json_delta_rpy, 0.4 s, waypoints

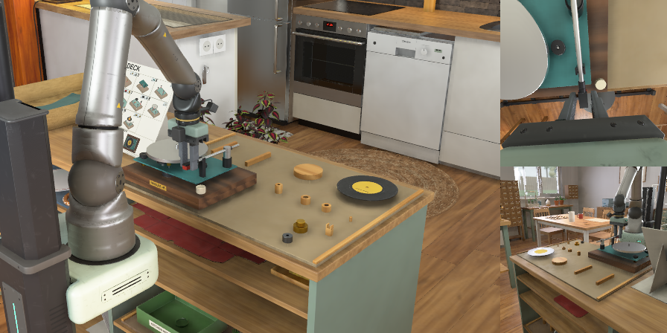R 424 121 125, 0 0 -100, 0 -100 0, 27. Base. Camera -681 -1052 784, 70 60 -38, 66 -75 1

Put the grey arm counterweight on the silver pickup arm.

{"arm": {"position": {"x": 0.4, "y": -2.2, "z": 12.3}, "rotation": {"roll": 0.1, "pitch": -0.1, "yaw": 0.0}}, "base": {"forward": 0.0, "left": 0.6, "turn_left": 0.0}}
